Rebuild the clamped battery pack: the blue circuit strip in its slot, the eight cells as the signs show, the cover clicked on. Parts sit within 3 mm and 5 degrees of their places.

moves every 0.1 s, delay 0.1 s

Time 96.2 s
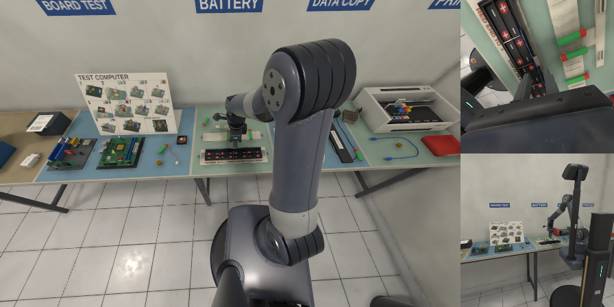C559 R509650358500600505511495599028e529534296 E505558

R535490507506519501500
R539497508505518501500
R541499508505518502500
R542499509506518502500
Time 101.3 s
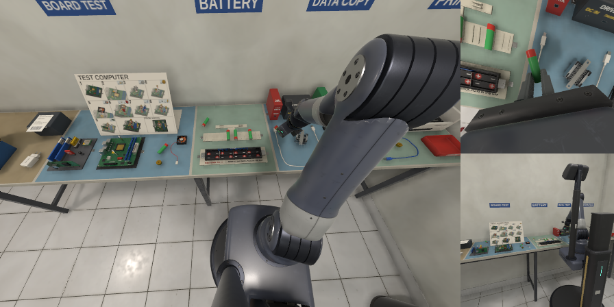C559 R560647368496593536580482557017e549531291 E505558

R468497489500481497500
R467499489500482498500
R466499488500481498500
R466499488501481498500
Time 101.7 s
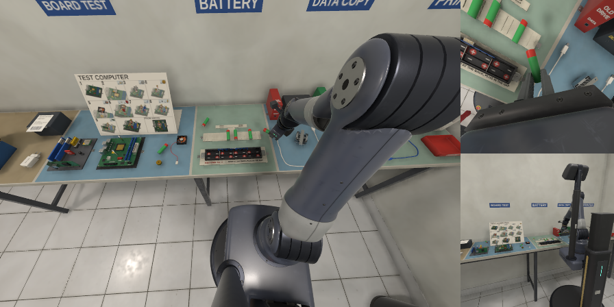C559 R546646363490594534560478577017e544529287 E505558

R466499488501481498500
R466500489501481498500
R468502489502481498500
R470504490502482498500
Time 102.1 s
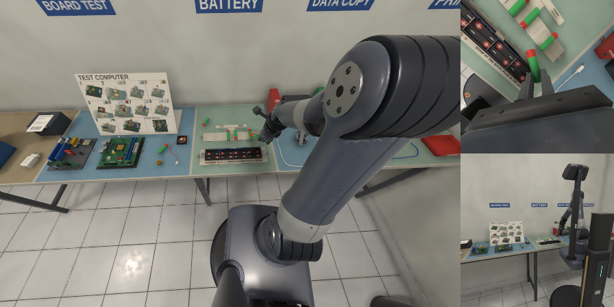C559 R532646358484594532534475591017e541528284 E505558

R474510491502482498500
R478517492502481498500
R483523494503482499500
R487525495503484499500
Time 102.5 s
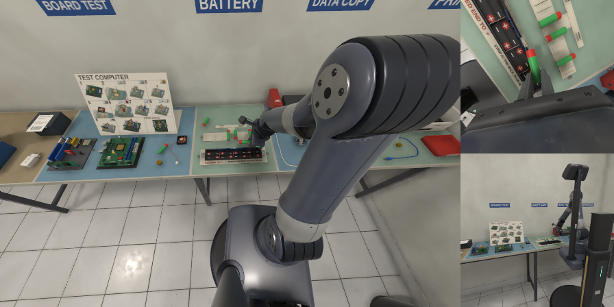C559 R521652355479593530507471596017e538530289 E505558

R491520496502487499500
R495513498501492499500
R499506499501496500500
R500501499
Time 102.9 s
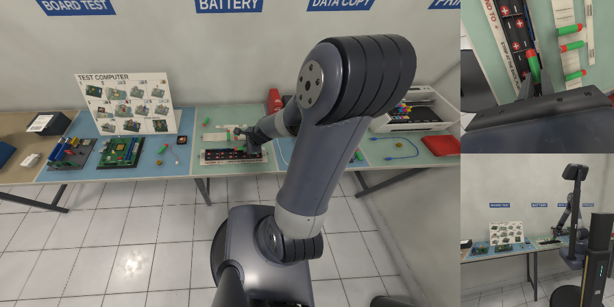C559 R518660354476593528492469595017e537533295 E505558

hold
hold
R501504500499501499500
R501509500
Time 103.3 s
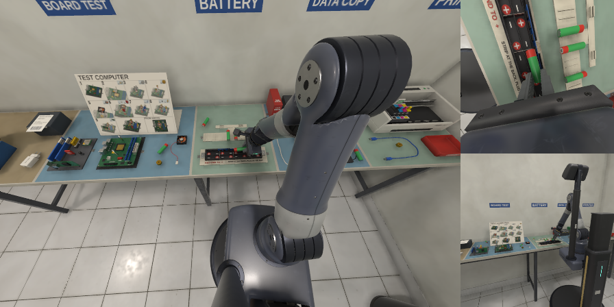C559 R518660354476593529491469595017e536533296 E505558

R500510500
R500508499
R499506499
R499504499
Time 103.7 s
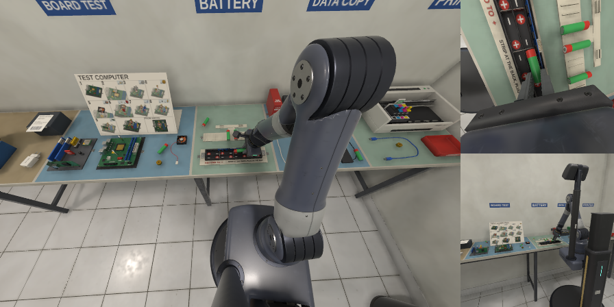C559 R518664354477593528491469595017e536535300 E505558

R498501500
R498500500500500500510
R499500499500500500507
R500500499
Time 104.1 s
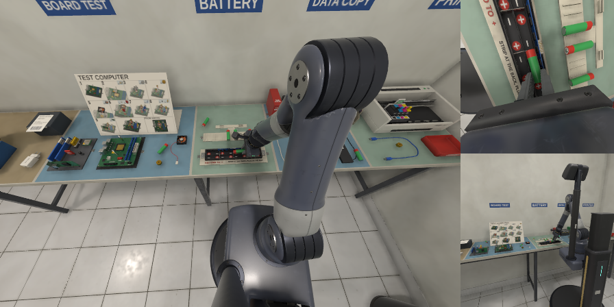C559 R517665354477593528491469595023e535535300 E505558

hold
hold
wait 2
R499495499493500500500
R499491499486500499484
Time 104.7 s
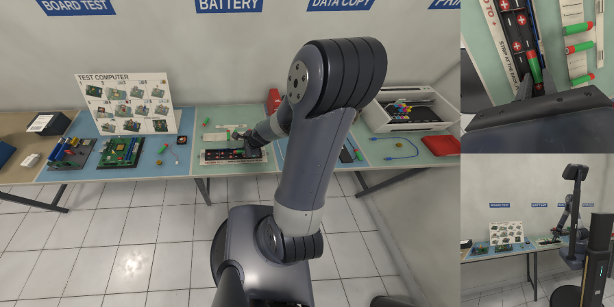C559 R516665353476593527491471595024e535535300 E505558

R502492499489500499500
R502497499
hold
hold
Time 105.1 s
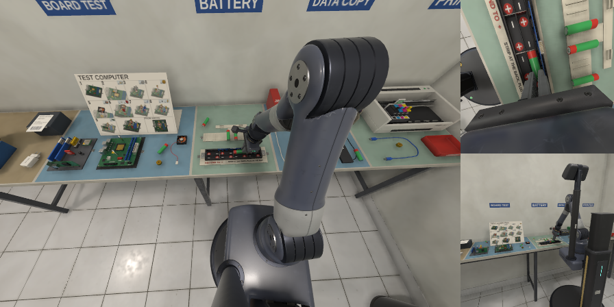C559 R516662353477596515491483598006e536535300 E505558

R500503499
R500506499
R500507500
R500507500
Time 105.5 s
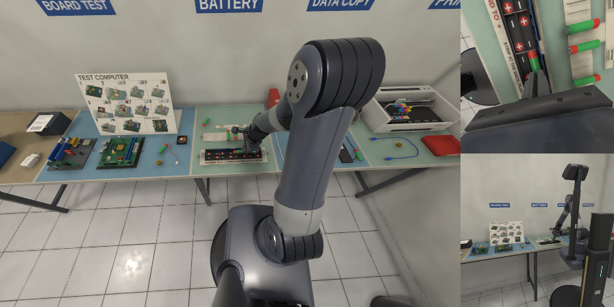C559 R516664353477596515491483598006e535536302 E505558

R500506500
hold
hold
R500498500
R501489500500500500522
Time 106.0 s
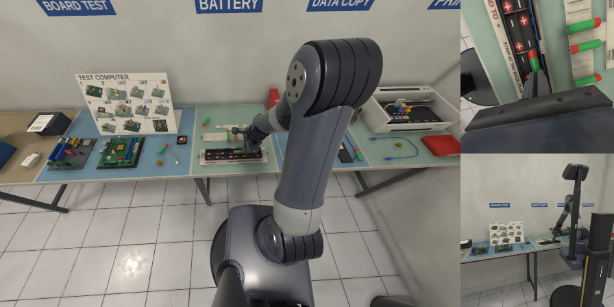C558 R516664353477596515491482598006e535536302 E505558

R505473500500503499500
R511461499500507499500
R522462499500512500500
R534471498499515500500
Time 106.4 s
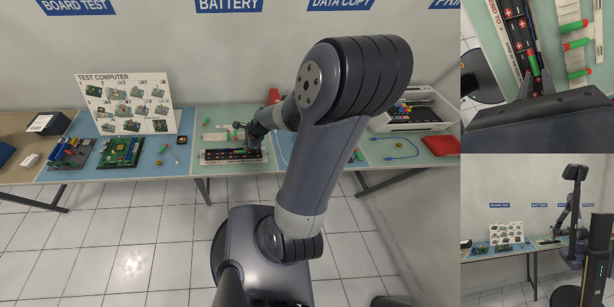C559 R520652353479596517498483598028e538530289 E505558

R545484497499516500500
R552494497499516500500
R556499496500515499500
R557500496500515499500
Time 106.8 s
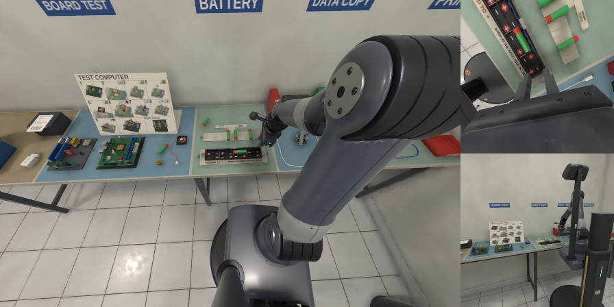C559 R539646352483596520522484596028e544528283 E505558

R556501496500516500500
R556501496500516500500
R556501496501516500500
R556500496501516500500
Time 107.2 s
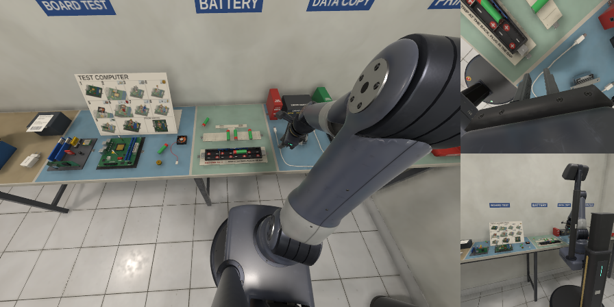C559 R563646351488596524543484589028e551529283 E505558

R556500496501516500500
R556501496501516500500
R557501497502516500500
R556501496502516501500
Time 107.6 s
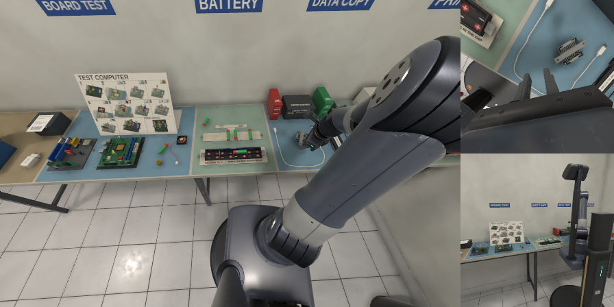C559 R586646349493596528563483575028e560531284 E505558

R556500496502516501500
R555500496502515501500
R555500496502515501500
R555500496502516501500
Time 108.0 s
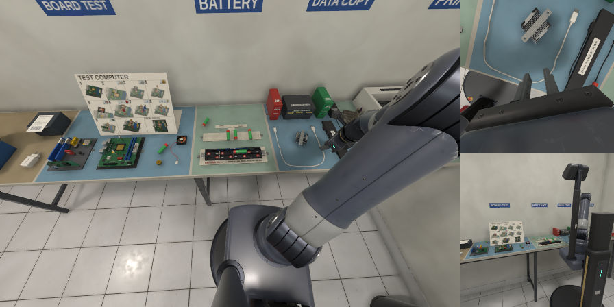C559 R611646348498595532579482558028e570534286 E505558

R554500496503516502500
R554500496503515502500
R554500497503515502500
R553501497503515502500
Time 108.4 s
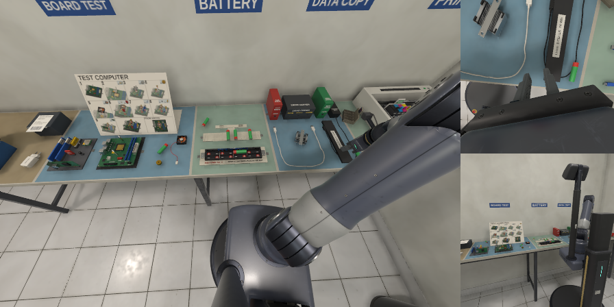C559 R634646346502593536591483537028e582540287 E505558

R550506496503516502500
R543514497504515502500
R534527498504515502500
R525535498504514502500
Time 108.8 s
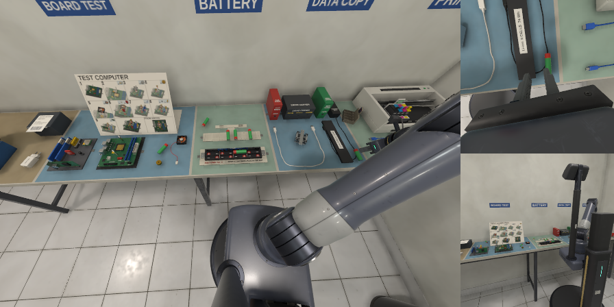C559 R655650345507592540598486515028e594549288 E505558

R515530499503510501500
R508520499502506501500
R503509500
R500502500500501500500
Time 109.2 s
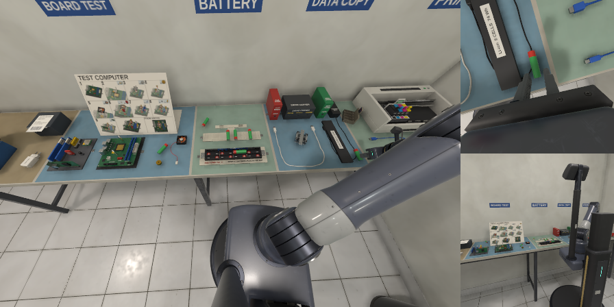C559 R661662345510590542599489501028e600555290 E505558

hold
hold
hold
hold
R499504502
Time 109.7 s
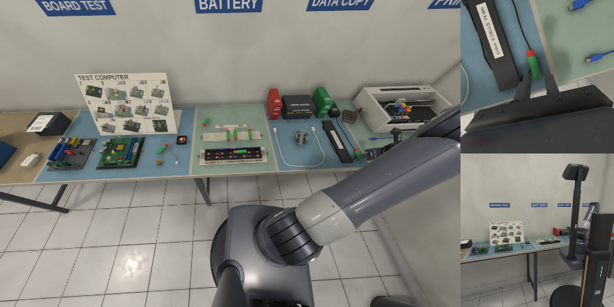C559 R661662345510590541599488501028e600554290 E505558

R498509504501500499500
R498512504
R498512501
R499509500
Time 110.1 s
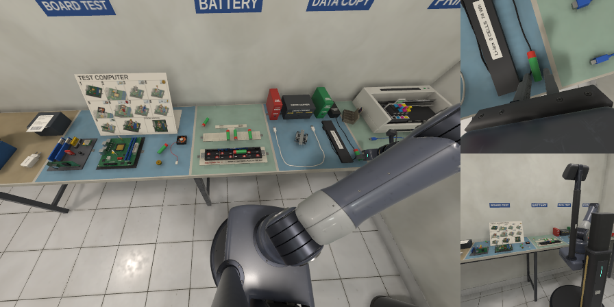C559 R661667346511590542599488501028e601557292 E505558

R499505499500500500484
R499502499
R499500500
hold
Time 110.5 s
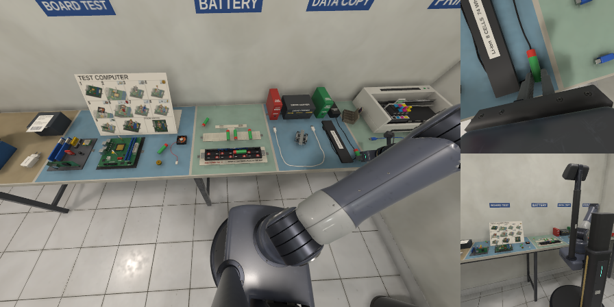C559 R661668346511590542599488501017e602558292 E505558

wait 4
R500490500
R498479500500501500500
R493466499499505502500
R486457499499508503500
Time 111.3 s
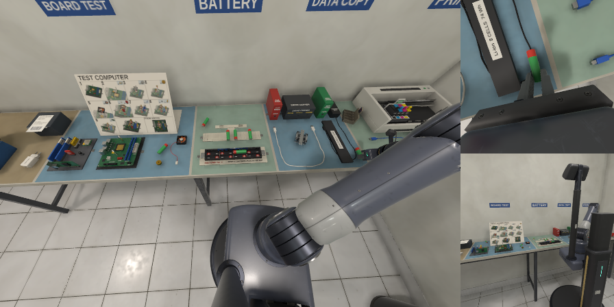C559 R660663346511590542599488499017e598553291 E505558

R476458500499511504500
R467466501499513505500
R457480500499514505500
R449491500500514505500
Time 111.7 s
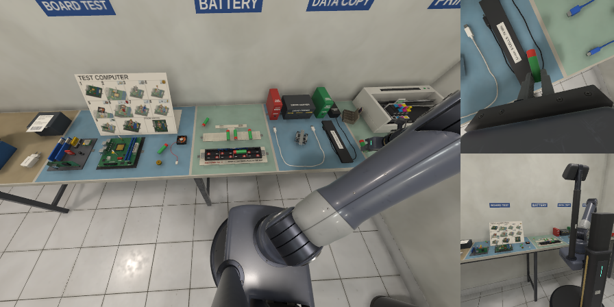C559 R649647347513591538598494482017e584541287 E505558

R445497501500514504500
R444499501499514504500
R443499501499514505500
R443499501500515505500
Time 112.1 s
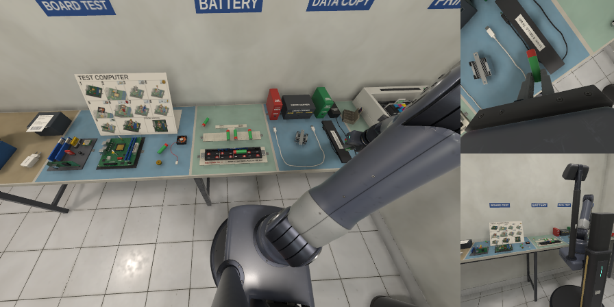C559 R625646347515593534592500461017e570534285 E505558

R444499501500515504500
R444500500500514504500
R444500501500514504500
R443499501500515504500
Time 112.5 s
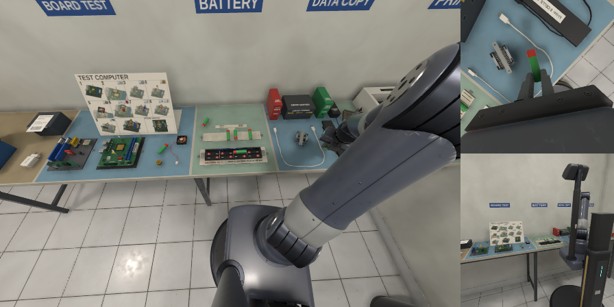C559 R601646347517594531582505443017e557529282 E505558

R443499501500515504500
R444500500500515504500
R444500500500515504500
R444500501500515504500
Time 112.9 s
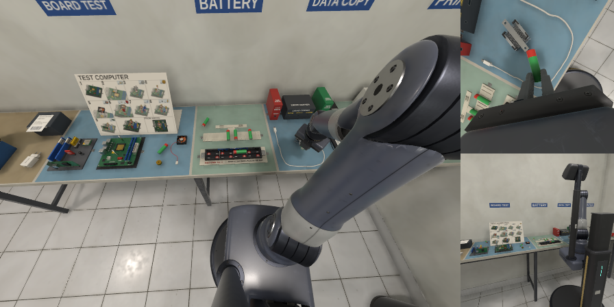C559 R576646347518595527567508426017e547527279 E505558

R444500501501515504500
R443500501501515503500
R443500501500515503500
R443500501500515503500
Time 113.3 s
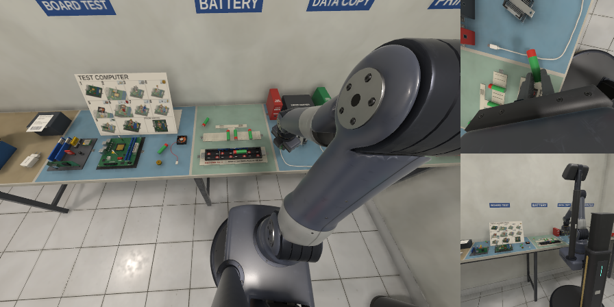C559 R552646347520595523549511413017e540527279 E505558

R444500500500515503500
R443500500501515503500
R443501501501515503500
R446504501500515503500
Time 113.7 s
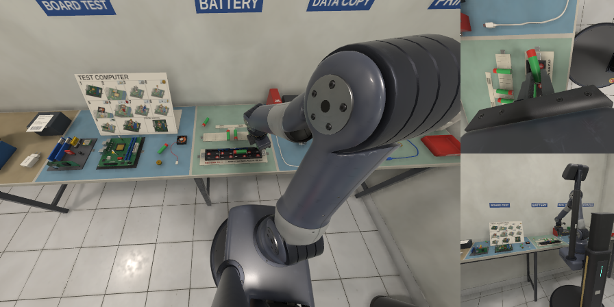C559 R528646347522596520529513405017e532529283 E505558

R454516500500516503500
R465528500501515502500
R477530500501512502500
R487524500500508502500
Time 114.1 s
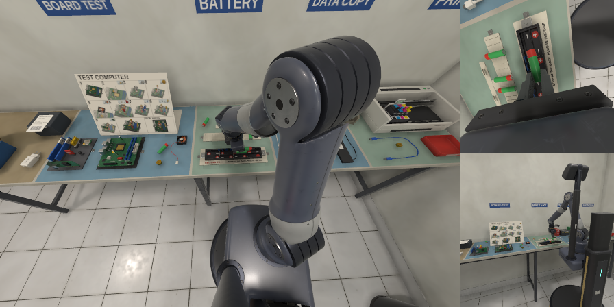C559 R510654348523596515507514401017e521534293 E505558

R496513499500504501500
R500504500
hold
hold
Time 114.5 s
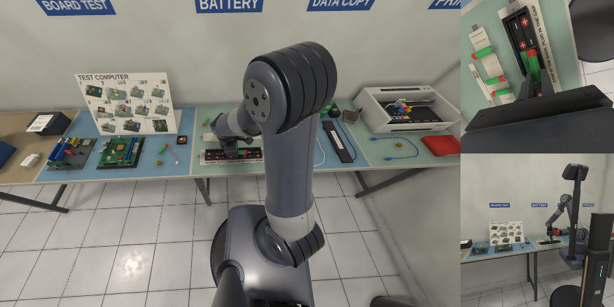C559 R508659348523596514502514401017e519536296 E505558

hold
hold
hold
R502499499
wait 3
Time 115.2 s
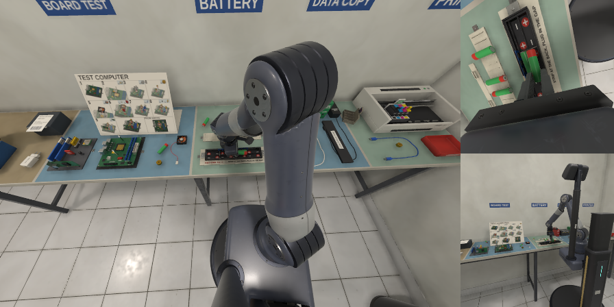C559 R508659348523596514502514401017e519536296 E505558

R501504499
R501508499500500499500
R501509499
R501508499
R502506499
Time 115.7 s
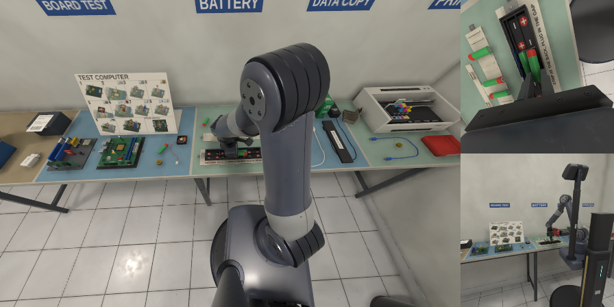C559 R508662348524596514502514401017e518537298 E505558

R502504500
R503502500
R503501499500500500510
R502500499500500500507
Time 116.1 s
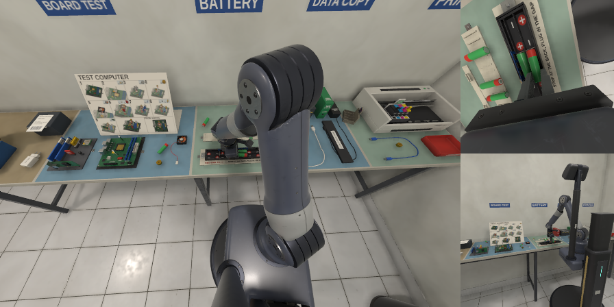C559 R509664348524596514502514401017e517538299 E505558

hold
hold
hold
hold
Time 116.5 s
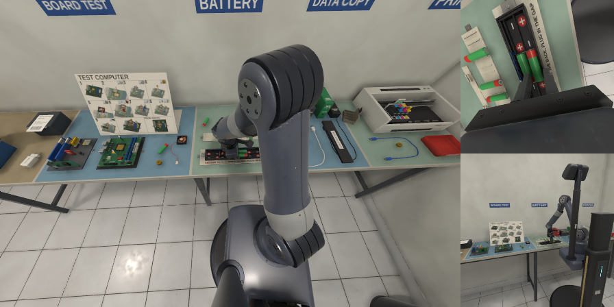C559 R509664348524596514502514401024e517538299 E505558

hold
hold
R502496500493500500500
R502492500486500499484
R501494500489500500500
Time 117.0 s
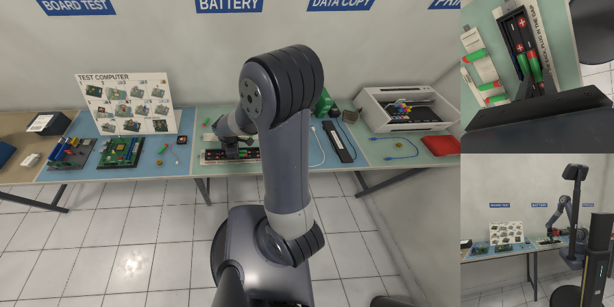C559 R509663348525597504502504400023e518539301 E505558

hold
hold
R501500499
R501502499
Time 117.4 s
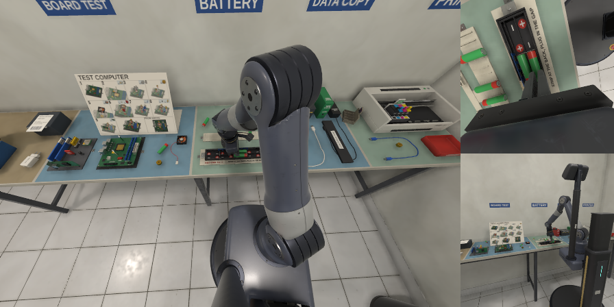C559 R509662348524597501502501400006e518539302 E505558

R501505499
R501507499
R501507500
hold
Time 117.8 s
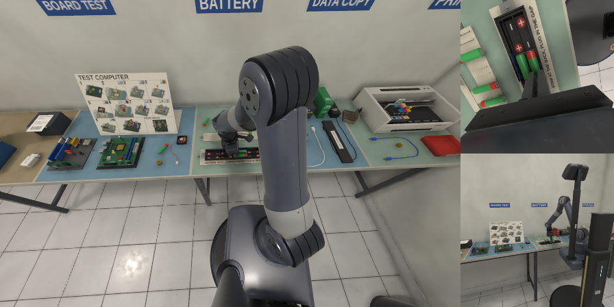C558 R509664348524597501502501400006e518540303 E505558

R501506499
hold
hold
R501499499
R501491500499499500522
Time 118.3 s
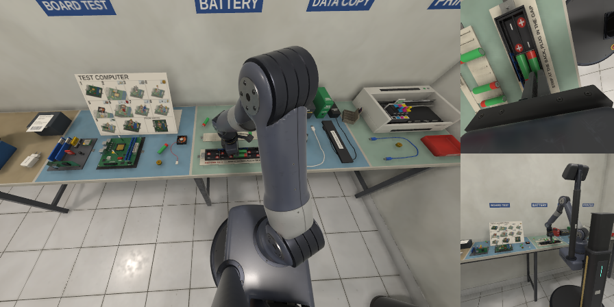C559 R509664348524597501502501400006e518540303 E505558

R501483502500496501500
R501480505500492501500
R501486508500488502500
R500492511500484503500
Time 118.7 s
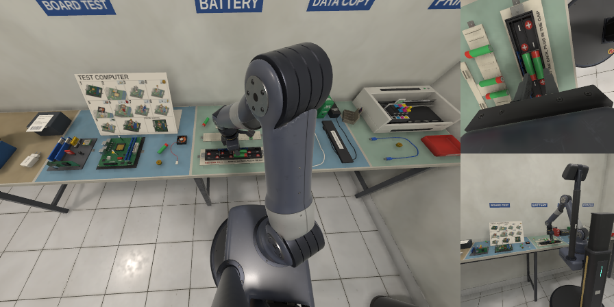C559 R509657350522597504513501401027e521537299 E505558

R500495512501482503500
R500495512501482503500
R500495512501482503500
R500495512502482502500
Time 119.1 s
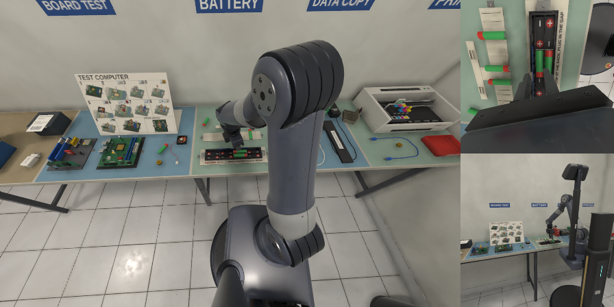C559 R509655355516598510539503408027e523536298 E505558

R500496512502482502500
R500498511502482502500
R500499512503482501500
R500499511503482501500
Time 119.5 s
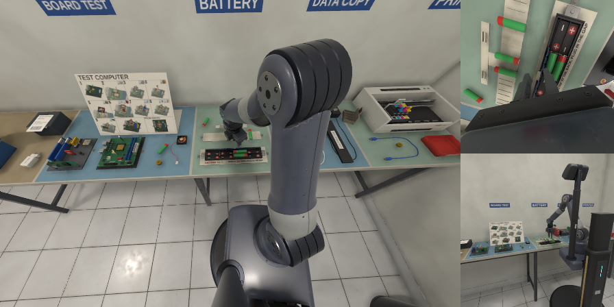C559 R508654360510598517563507422027e524536298 E505558

R500500511503482501500
R501501511503482500500
R500502511503482500500
R500503511504483500500
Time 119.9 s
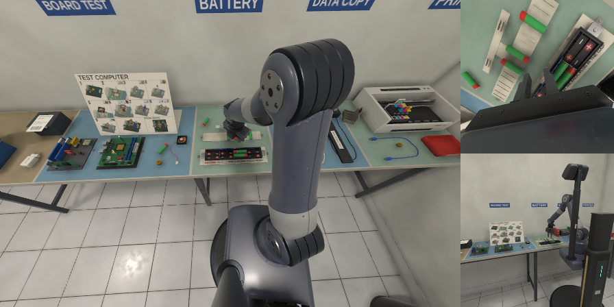C559 R508655366504597523581510442027e526536299 E505558

R500504511504483500500
R500505510504482499500
R500505510505482499500
R500506510505483499500
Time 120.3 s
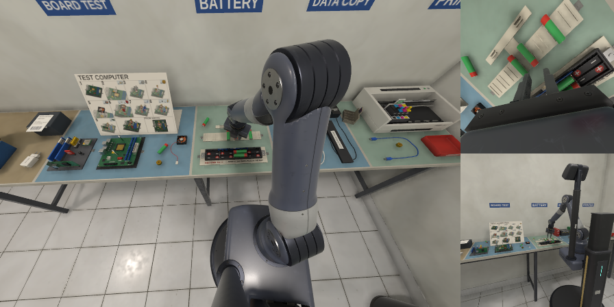C559 R508657370498595530593512467027e526537302 E505558

R501506511505483498500
R500505511505483498500
R500505510506483498500
R500505509506485498500
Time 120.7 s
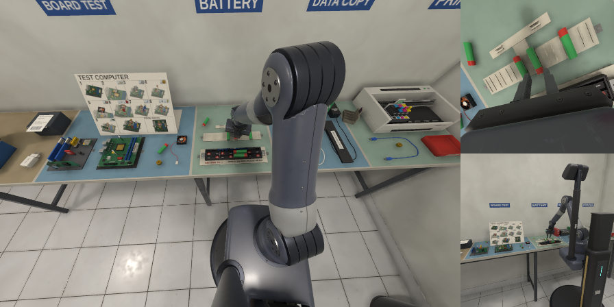C559 R508660375493593536599511492027e527539305 E505558

R500503506504489498500
R500501503502493499500
hold
R501500500
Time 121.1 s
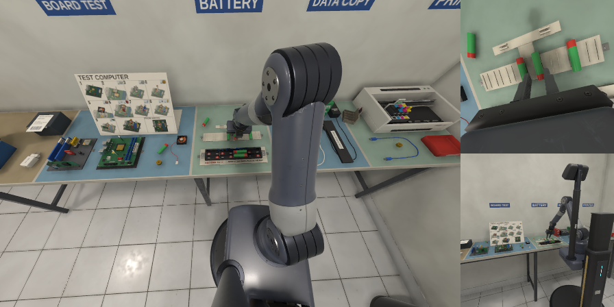C559 R508661377490592539600509504027e527540307 E505558

hold
hold
R501505499
R502511499
R502514499
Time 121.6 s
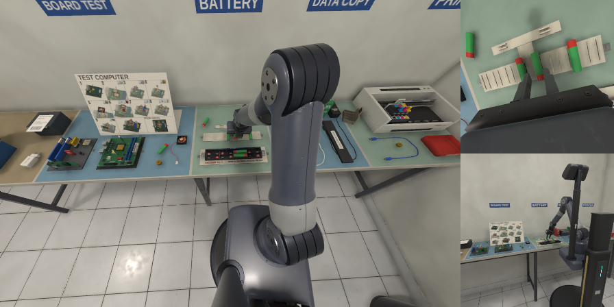C559 R508663377490592539600509504027e527541308 E505558

R501513499
R501510498
R500505498500500500485
R500502499
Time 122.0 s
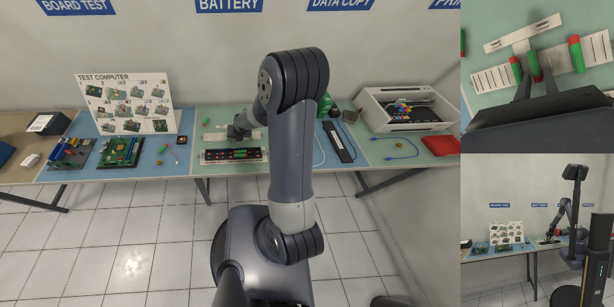C559 R508668377490592539600509504027e526543311 E505558

R501500501
hold
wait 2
R500500499500500500495
hold
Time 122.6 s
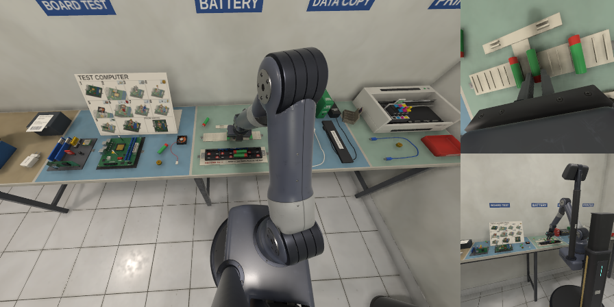C559 R508668377490592539600509504017e526544312 E505558

hold
R501499499
hold
R501495499
R501486499
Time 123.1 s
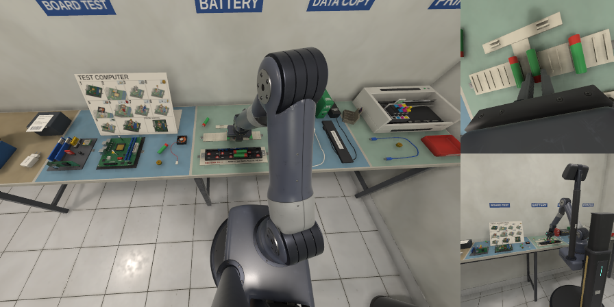C559 R508667377490592539600509504017e526543311 E505558

R499481498500504501500
R497482495499509502500
R495486492498514502500
R494489490498517503500
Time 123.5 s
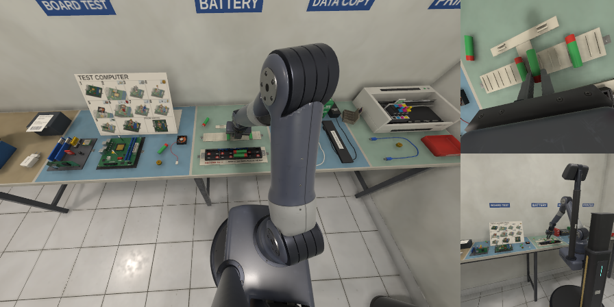C559 R507660375493592538599511492017e526539305 E505558

R494492490498518504500
R494493489499519504500
R494493489499519503500
R493493489499519503500
